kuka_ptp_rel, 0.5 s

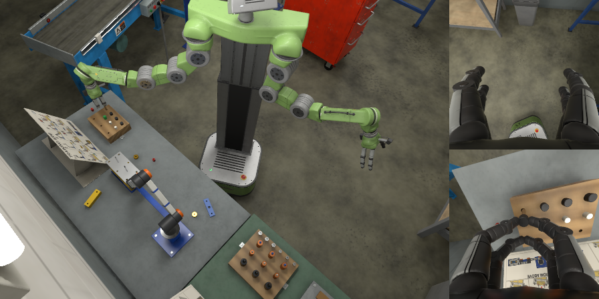R joints 76 41 17 46 134 129 7, 217 -759 127, 0 -1 -100, 65 76 0, 11, tips 19 -14 146, 18 13 146, -18 5 144, -18 -5 143. L joints 70 -8 82 47 36 -111 121, 269 717 262, 17 47 -87, 91 -42 -5, 126, tips 18 74 147, 18 -74 147, -18 -74 147, -18 74 147. Torso joints 744. Base. Camera 1137 137 1505, -50 -9 -86, -23 97 4

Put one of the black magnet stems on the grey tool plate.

R: PTP_REL {A1 -9.67, A2 1.06, A3 3.42, A4 1.14, A5 -7.71, A6 10.45, A7 12.20}
R: GRIP(0.1)
SET_base({forward -0.3, left 0.1, turn_left 0.00})
